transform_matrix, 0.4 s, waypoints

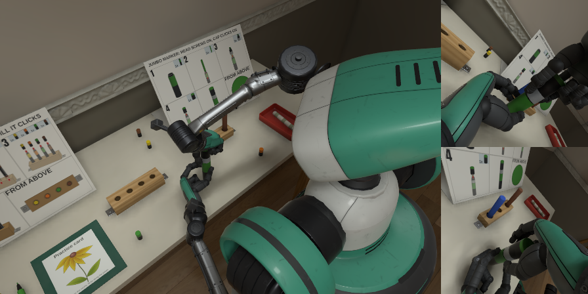R 458 27 920, 0 0 -100, 31 -95 0, 36, tips 15 21 124, 23 72 125, 7 72 125, -10 41 66, -22 39 59. L 456 31 868, 26 -97 0, -97 -26 0, 22, tips 16 -27 124, 24 -65 125, 6 -65 125, -11 -43 56, -22 -42 51. Base. Camera -38 385 1663, 50 -42 -75, -66 -75 -1
right matrix: 0.951 0.311 0.002 0.458 0.311 -0.951 -0.005 0.027 0.000 0.005 -1.000 0.920; gripper: 0.036; thumb: 0.015 0.021 0.124; index: 0.023 0.072 0.125; middle: 0.007 0.072 0.125; ring: -0.010 0.041 0.066; little: -0.022 0.039 0.059
left matrix: -0.001 -0.965 0.261 0.456 -0.004 -0.261 -0.965 0.031 1.000 -0.002 -0.004 0.868; gripper: 0.022; thumb: 0.016 -0.027 0.124; index: 0.024 -0.065 0.125; middle: 0.006 -0.065 0.125; ring: -0.011 -0.043 0.056; little: -0.022 -0.042 0.051
base: 0.000 0.000 0.000

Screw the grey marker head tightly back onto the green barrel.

right matrix: 0.304 0.953 -0.001 0.457 0.953 -0.304 -0.004 0.027 -0.004 0.000 -1.000 0.920; gripper: 0.035; thumb: 0.015 0.022 0.124; ring: -0.010 0.041 0.065; little: -0.021 0.039 0.059
left matrix: 0.001 -0.965 0.261 0.456 -0.005 -0.261 -0.965 0.031 1.000 0.000 -0.006 0.866; gripper: 0.008; thumb: 0.018 -0.066 0.106; index: 0.021 -0.044 0.117; middle: 0.005 -0.045 0.115; little: -0.022 -0.041 0.051
